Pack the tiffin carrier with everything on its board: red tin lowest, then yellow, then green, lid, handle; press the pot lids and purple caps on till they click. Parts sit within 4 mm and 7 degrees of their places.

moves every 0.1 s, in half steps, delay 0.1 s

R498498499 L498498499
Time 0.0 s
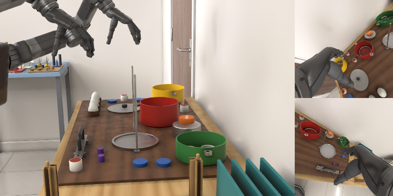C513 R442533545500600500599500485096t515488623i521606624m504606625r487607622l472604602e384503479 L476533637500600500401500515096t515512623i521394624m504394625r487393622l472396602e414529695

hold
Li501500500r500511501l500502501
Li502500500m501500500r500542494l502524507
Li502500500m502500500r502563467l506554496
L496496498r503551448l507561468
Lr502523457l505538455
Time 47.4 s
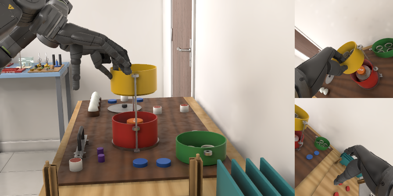C513 R473537461525597507593474525096t515488623i521606624m504606625r487607622l472604602e403528389 L472552543533592520420539454000t515459623i523448625m506446625r490457556l478459551e420498597

L499568502e523524490
L497570501e526528484
L496564500e524526488
L497546501
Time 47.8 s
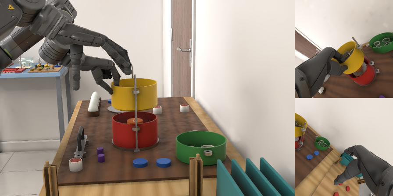C513 R474537461525597507593474525096t515488623i521606624m504606625r487607622l472604602e403529389 L472566543533592520420538454000t515459623i523448625m506447625r490457556l478459551e425503595

L497532501
L496520503
L496514503
L499508502
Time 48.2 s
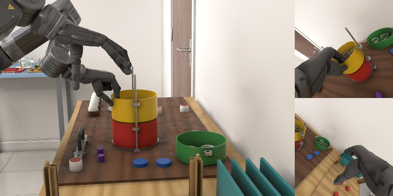C513 R473537461525597507593474525096t515488623i521606624m504606625r487607622l472604602e403529389 L472573543533592519420538454000t515459623i523448625m506447625r490457556l478459551e427506594

L499502502
Lt509458472
hold
hold
L498502504498500499500t505476489i497513494m499514492
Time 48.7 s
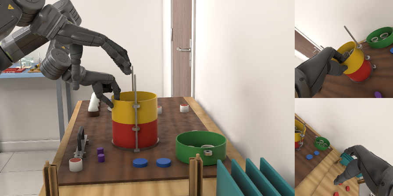C513 R473537461525597507593474525096t515488623i521606624m504606625r487607622l472604602e403529389 L472573543533592519420538454000t515459623i523448625m506447625r490457556l478459551e428506594

Lt500499500i500501500m500501500
Lt500501500i500499500m501499500
L496502503t501501500i500498500m504499500
Lt501501499i499498499m501499499
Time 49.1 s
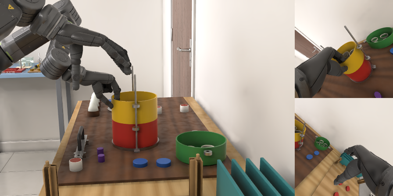C513 R473537461525597507593474525096t515488623i521606624m504606625r487607622l472604602e403529389 L472574543533592519420538453002t514462624i524446626m506444626r490457556l478459551e428506594

Lt501502499i500498499m501498499
Lt501509500i500490499m501492499r500502503l500500502
Lt501512501i500489500m500489500r500501503l500501503
Lt500509501m500492500r500502507l501502506
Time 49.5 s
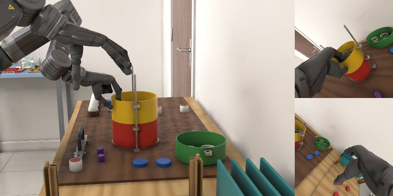C513 R473537461525597507593474525096t515488623i521606624m504606625r487607622l472604602e403529389 L472574543533592519420538453017t515469624i523437625m507437625r490458558l478459553e428507594

Lt500504501
Lr500500504l500500503
Lr500500502l500500502
Lr500500502l500500502
hold
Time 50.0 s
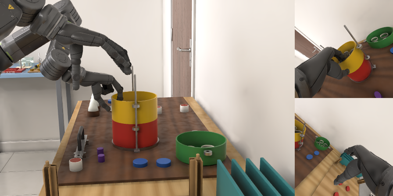C513 R473537461525597507593474525096t515488623i521606624m504606625r487607622l472604602e403529389 L472574543534592519420538453025t515473625i523434625m507433625r490460566l478461559e428507594

Lr500501501
Lr500501501
hold
L499496502
L496488500
L488472496
L483456507500504500500
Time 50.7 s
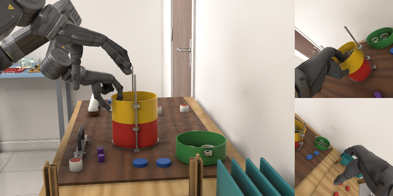C513 R473537461525597507593474525096t515488623i521606624m504606625r487607622l472604602e403529389 L471572543534592519420538453025t515473625i523434625m507433625r490460566l478461559e427505594

L479446527499510502500e461470548
L480440555500520504500e440472588
L480438580499528506500e420488627
L483438597498534508500e399510648
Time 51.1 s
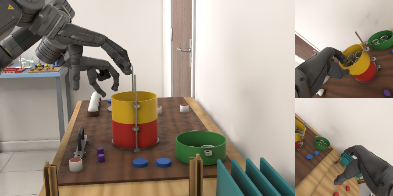C513 R473537461525597507593474525096t515488623i521606624m504606625r487607622l472604602e403528389 L468560552533593515414536464025t515473625i523434625m507433625r490460566l478461559e416501611

L482440603498534508500e386530648
L483442602498534508500e384550631
L484442600498534508500e383564615
L484440600499534506500e387572594
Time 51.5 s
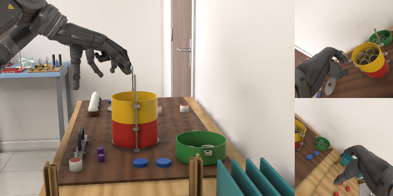C513 R473537462525597507593474525096t515488623i521606624m504606625r487607622l472604602e403529389 L465548572530595505406530486025t515473625i523434625m507433625r490460566l478461559e392510638

L484440600499534506500e400570570
L486448587499530506500
L488460566500522504500
L493476539501514503500
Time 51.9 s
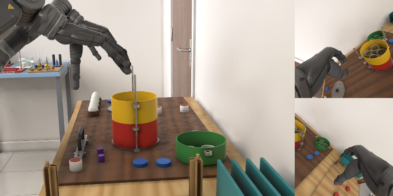C513 R473536462525597507593474525096t515488623i521606624m504606625r487607622l472604602e403529389 L462538590526596498404527505025t515473625i523434625m507433625r490460566l478461559e376522649

hold
hold
hold
L498498499500500500500
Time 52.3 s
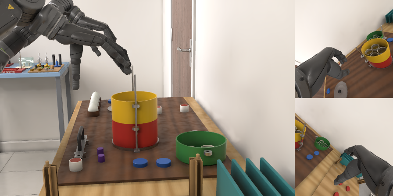C513 R473537462525597507593474525096t515488623i521606624m504606625r487607622l472604602e403529389 L462537592526597497404526508025t515473625i523434625m507433625r490460566l478461559e375523650

hold
Ri499500500m500493500r500499500
Ri497500500m500467494r500480501l501492504
Ri495500500m501445473r501448487l503463506
Ri495500500m502449457r502438457l507439486
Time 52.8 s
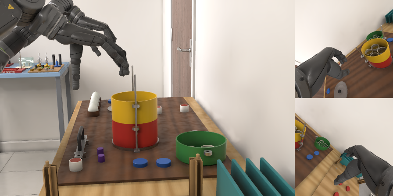C513 R473537462525597507593474525085t515488623i518605624m504571617r488582621l473591608e403529389 L461537592526597497404526508025t515473625i523434625m507433625r490460566l478461559e375523650

Rm502473461r502459447l506447460
Rm501492478r502486461l505474456
Rm500497492r501499487l501496474
Rm500499495r500500498l500500492
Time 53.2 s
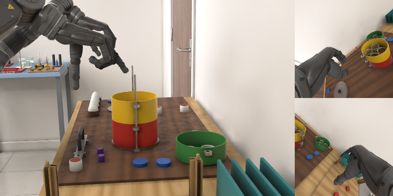C513 R473537462525597507593474525071t515488623i515605624m506543578r490540569l479539565e403529389 L461537592526597497404526508025t515473625i523434625m507433625r490460566l478461559e375523650

Rr500500498l500500498
Rl500500498 B500502500
B499508500
Rr500500498l500500498 B498517500
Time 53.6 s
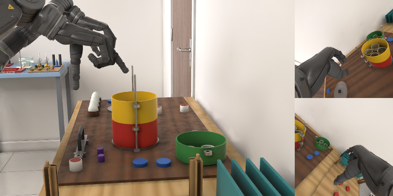C513 R473537462525597507593474525072t515488623i515605624m506543575r490540567l479539562e403529391 L461537592526597498404526508025t515473625i523434625m507433625r490460566l478461559e374523651

Rr500500499l500500498 L496500507 B498525500
B498532500
B497538499
B496544499
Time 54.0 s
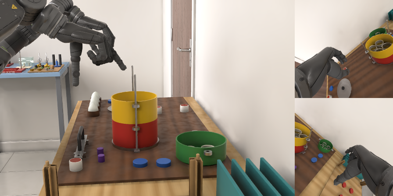C513 R471537476525597507593474525072t515488623i515605624m506543575r490540566l478539560e400528404 L459537606526597497404526508025t515473625i523434625m507433625r490460566l478461559e372524664

L498498499 B496550499
B495555500
B495560500
B494563499
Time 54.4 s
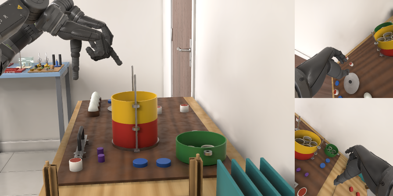C513 R467537499525597507593474525072t515488623i515605624m506543575r490540566l478539560e396529427 L455537629526597497404526508025t515473625i523434625m507433625r490460566l478461559e368523688

B494566499
B494567499
B494568499
B494569499
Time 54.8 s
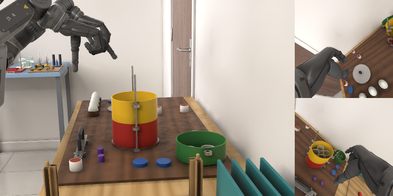C513 R461537531525597507594474524072t515488623i515605624m506543575r490540566l478539560e390529456 L450537661526597497404526508025t515473625i523434625m507433625r490460566l478461559e364523717

B494567500
B494566500
B495563499
B495560499
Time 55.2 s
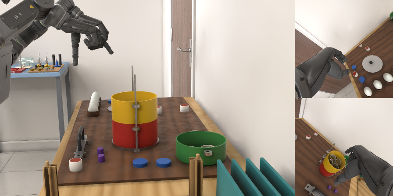C513 R456536557525597507594474524072t515488623i515605624m506543575r490540566l478539560e385529484 L445537687526597497404526508025t515473625i523434625m507433625r490460566l478461559e359523745

B495556499
B496550500
B497544500
B497538500
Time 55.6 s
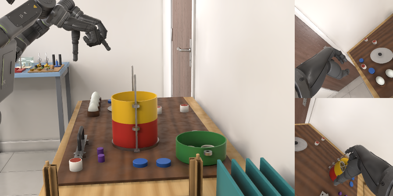C513 R452536579525597507594474524072t515488623i515605624m506543575r490540566l478539560e382529506 L442537709526597497404526508025t515473625i523434625m507433625r490460566l478461559e356523767

B497532499
B498525499
B498518500
B499510500
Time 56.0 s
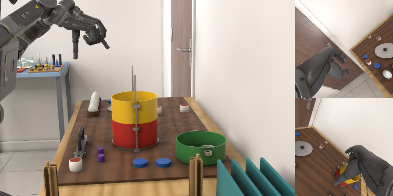C513 R451536590525597507594474524072t515488623i515605624m506543575r490540566l478539560e379529517 L440537720526597497404526509025t515473625i523434625m507433625r490460566l478461559e354523778

hold
hold
hold
hold
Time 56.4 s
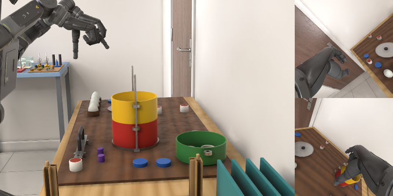C513 R451537590525597507594474524071t515488623i515605624m506543575r490540566l478539560e379529518 L440537720526597497404526509025t515473625i523434625m507433625r490460566l478461559e354523779

hold
hold
hold
hold
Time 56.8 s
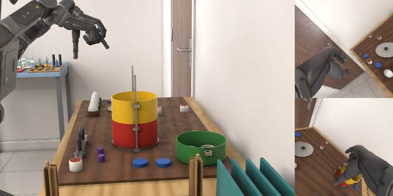C513 R451537590525597507594474524071t515488623i515605624m506543575r490540566l478539560e379529518 L440537720526597497404526509025t515473625i523434625m507433625r490460566l478461559e354523779

R497506514502498501500t500502501i500492502
R495516536503496504500t500507502i500487502
R492530563502492505500t500512501i500484501
R490540583503490508500t500513501i500488500
R488546595504490509500i500490500
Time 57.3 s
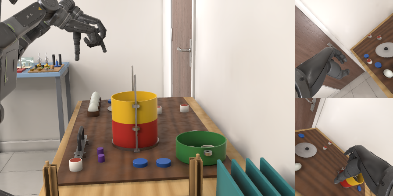C513 R449541599522597509593476527056t515496625i515590626m506543575r490540566l478539560e385527522 L440537720526597497404526509025t515473625i523434625m507433625r490460566l478461559e354523779

R487546597504490509500i500495500e554480540
R487546597504488509500i500496500e553480541
R487546597505488507500t500502498i500498500
R487548597507488508500t500507499
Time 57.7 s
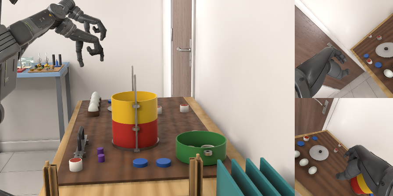C513 R447552622514598514592482535044t515504625i515582626m506543575r490540566l478539560e397523531 L440537720526597497404526509025t515473625i523434625m507433625r490460566l478461559e354523779

R488546595506488510500t500502500i500495500m500500499l500500499
R488546595504490509500t501518499i502479497m500500497r500501498l501501498
R486546595504490509500t500503500i500501500m500501500r500501500l501500500e556496570
R486546596504488509500t499500500i500505500m500500501
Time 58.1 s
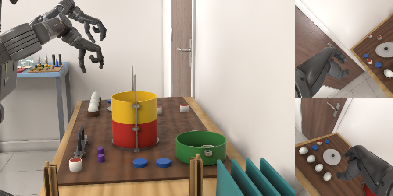C513 R444563642505598517590488542025t516517624i516570625m506543573r490541565l479539559e410523545 L440537720526597497404526509025t515473625i523434625m507433625r490460566l478461559e354523779

R488544595505488507500t499496500i499512501r500500501l500500501
R488546595505488507500
R487546593507490508500e543522577
R486546595507490508500e539522581
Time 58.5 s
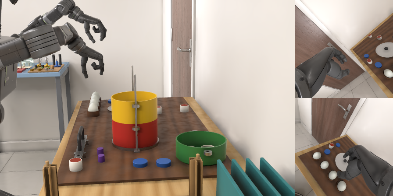C513 R442571660499598520587491548035t515513624i515581626m506543575r490541566l479539560e420526561 L440537721526597497404526509025t515473625i523434625m507433625r490460566l478461559e354523779

R486546595505488507500e535526584
R487546593504488509500e530532584
R489548589506488510500e524536578
R491540568
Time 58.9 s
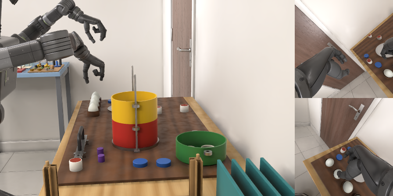C513 R439583683489597523583496556034t515513624i515581626m506543575r490541566l479539560e426532578 L440537721526597497404526509025t515473625i523434625m507433625r490460566l478461559e354523779

R493532539504496502500
R496520516
R498512504
R499506497
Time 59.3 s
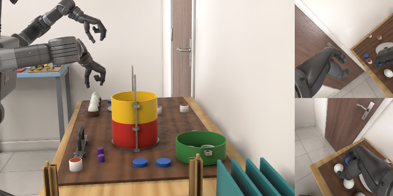C513 R438588688488596524582496557035t515513624i515582626m506543575r490541566l479539560e428536583 L440537720526597497404526509025t515473625i523434625m507433625r490460566l478461559e354523779

R499502497
hold
hold
hold
R497498496
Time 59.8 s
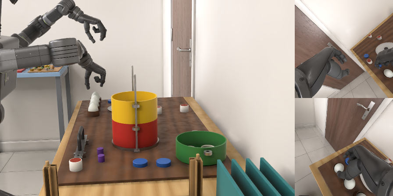C513 R439589688488596524582496557035t515513624i515582626m506543575r490541566l479539560e428536583 L440537721526597497404526509025t515473625i523434625m507433625r490460566l478461559e354523779

R498498495
hold
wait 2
R499508497496500498500
R500520496492500498500
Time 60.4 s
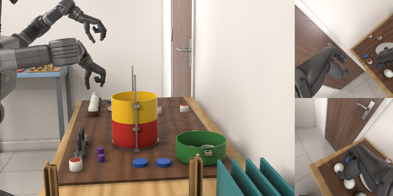C513 R439589688488596524582496557035t515513624i515582626m506543575r490541566l479539560e428537583 L440537721526597497404526509025t515473625i523434625m507433625r490460566l478461559e354523779

R500534496
R499540497
R497538496
R497528496
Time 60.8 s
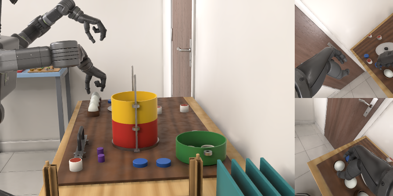C513 R439596687488597521582498557035t515513624i515582626m506543575r490541566l479539560e428541584 L440537721526597497404526509025t515473625i523434625m507433625r490460566l478461559e354523779

R499516497
R498506499
R498500499
Re501494503
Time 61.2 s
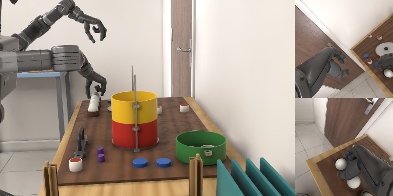C513 R439600687489597521582497557035t515513624i515582626m506543575r490541566l479539560e428542584 L440537721526597497404526509025t515473625i523434625m507433625r490460566l478461559e354523779

hold
hold
hold
Rt501506500i500495500
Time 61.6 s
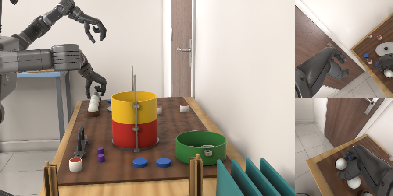C513 R439600687488597521582497557035t515513624i515582626m506543575r490541566l479539560e428542584 L440537721526597497404526509025t515473625i523434625m507433625r490460566l478461559e354523779

hold
Rt500505500i500495500
Rt500504500i500495500
Rt500504500i500495500
